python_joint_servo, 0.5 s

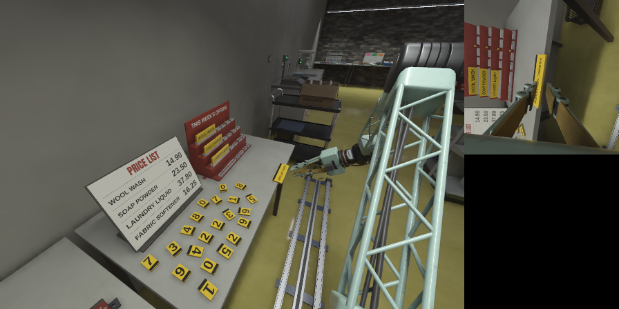R joints 56 52 98 65 63 -55, 694 -503 48, 62 52 -59, -45 -37 -81, 26. Torso joints 38. Base. Head -23 32. Camera 62 175 689, 78 -33 -53, -39 -92 0
arm.servo_j([0.981, 0.910, 1.703, 1.139, 1.091, -0.967])
arm.gripper.move(0.026)
torso.move(0.038)
base.move(0.000, 0.000, 0.000)
head.move(-0.403, 0.557)

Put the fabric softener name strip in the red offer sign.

arm.servo_j([1.056, 1.166, 1.612, 1.362, 1.520, -1.207])
